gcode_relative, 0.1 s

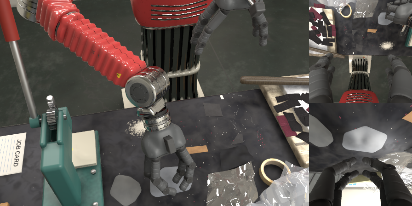R 753 -165 55, 52 14 -84, -26 97 0, 13, tips 18 -17 146, 18 12 145, -18 12 145, -18 -12 145. L 543 1 276, 0 0 -100, 0 -100 0, 126, tips 18 74 147, 18 -74 147, -18 -74 147, -18 74 147. Camera 1047 -257 682, -65 11 -75, 18 98 -1

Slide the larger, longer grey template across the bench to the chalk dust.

T1 G91 G1 X0.0 Y0.0 Z0.0 A0.0 B0.0 C0.0 S19.4
T1 M100 (thumb) 0.0 1.0 0.0
